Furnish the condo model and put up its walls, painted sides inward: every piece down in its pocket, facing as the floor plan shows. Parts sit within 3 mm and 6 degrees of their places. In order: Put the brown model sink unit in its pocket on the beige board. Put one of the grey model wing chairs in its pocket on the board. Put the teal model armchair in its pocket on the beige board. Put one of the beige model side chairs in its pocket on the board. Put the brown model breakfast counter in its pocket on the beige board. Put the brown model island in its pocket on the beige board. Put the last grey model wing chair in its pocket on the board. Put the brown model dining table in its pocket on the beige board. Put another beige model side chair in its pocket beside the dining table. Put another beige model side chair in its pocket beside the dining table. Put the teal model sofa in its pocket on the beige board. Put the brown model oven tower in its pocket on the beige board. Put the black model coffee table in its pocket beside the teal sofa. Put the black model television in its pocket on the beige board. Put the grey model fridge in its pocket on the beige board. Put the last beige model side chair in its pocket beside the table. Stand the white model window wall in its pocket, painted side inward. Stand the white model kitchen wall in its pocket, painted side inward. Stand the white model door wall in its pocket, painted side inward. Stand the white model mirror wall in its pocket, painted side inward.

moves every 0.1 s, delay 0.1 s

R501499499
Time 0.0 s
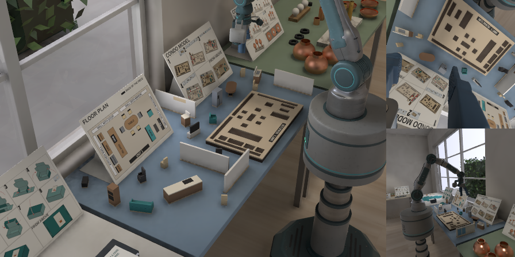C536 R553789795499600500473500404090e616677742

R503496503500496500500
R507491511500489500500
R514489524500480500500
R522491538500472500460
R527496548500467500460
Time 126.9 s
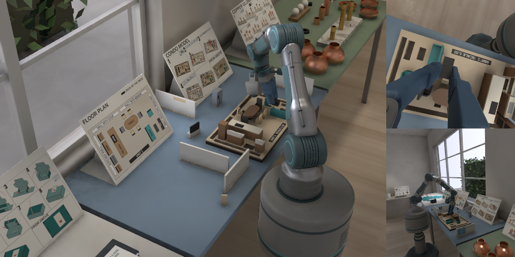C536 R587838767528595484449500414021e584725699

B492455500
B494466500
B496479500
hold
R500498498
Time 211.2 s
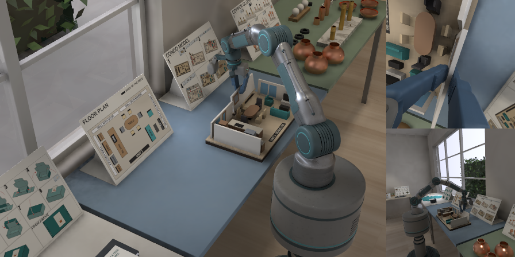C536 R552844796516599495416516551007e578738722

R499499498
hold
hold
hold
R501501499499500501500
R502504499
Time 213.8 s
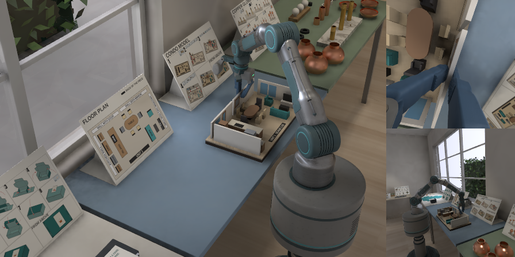C536 R553848795500600500414500551007e583734720

R501493499500500501500
R501485499502500503500
R504484499506500505500
R505490497508500507500
R504495497
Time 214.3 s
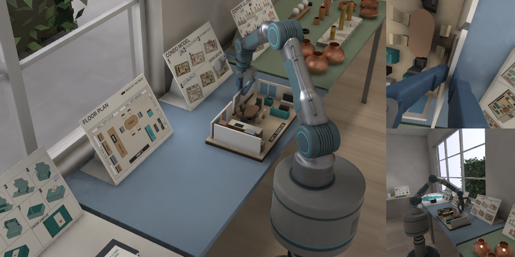C536 R554844795494600505414493551007e586730717

R502497499502500501500
hold
hold
R500501498501500501500
R499504499
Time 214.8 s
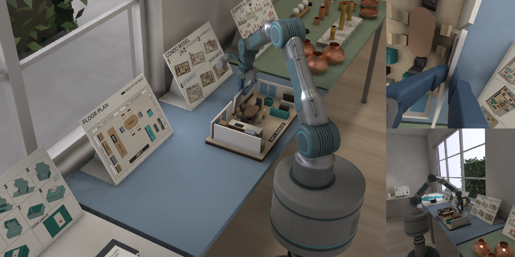C536 R555843795492599508415489551007e587727715

R499506499
R500505499
R501502498
R502501497
R503501496
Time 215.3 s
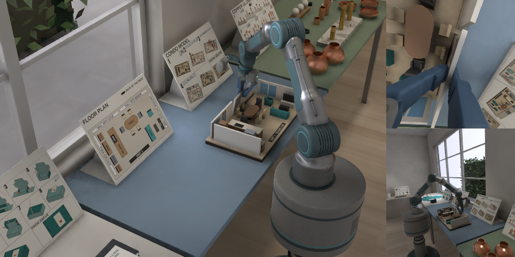C536 R554846795490599508415487551007e587728716

R503501495
R501500494
R498499494
R498499496498500498500
R498501498496500497500
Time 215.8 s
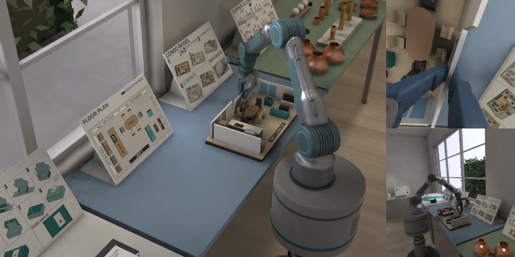C536 R555846793491599510415488551007e587727715

R497502500494500497500
R497503500494500497500
R497502500495500496500
R498501500497500496500
hold
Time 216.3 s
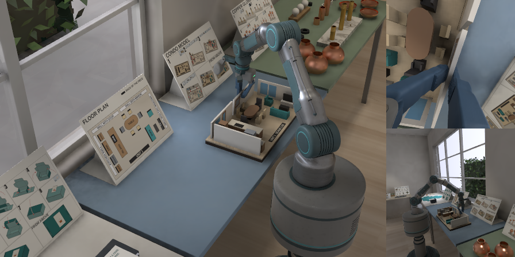C536 R553848795499600501414499551007e584732719

hold
hold
R500501499499500500510
R500501498499500500508
hold
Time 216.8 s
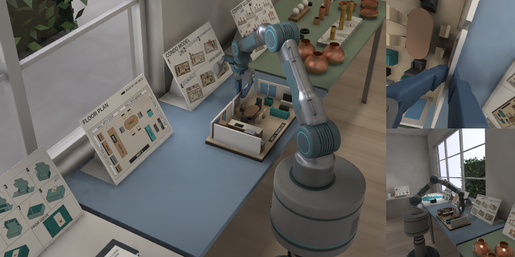C536 R553848795500600500414500551007e583733720

R500500499
hold
hold
R500497499
R499495499
R499487499
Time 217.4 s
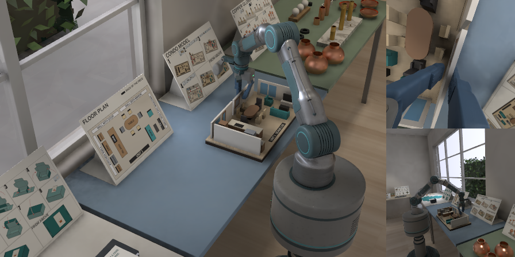C536 R553848795499600499414500551015e583734720

R499476499
R501462499500498500500
R503450498500496500500
R505440496500494500500
R507436495500493500500
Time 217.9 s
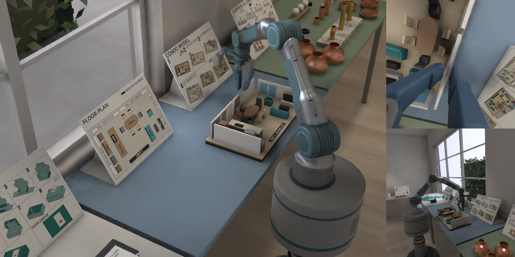C536 R553833795499600499413500548015e585728715

R511435493500491500500
R515436491500490500500
R519438487500489500540
R524441484500489500540
R532447480499487500540
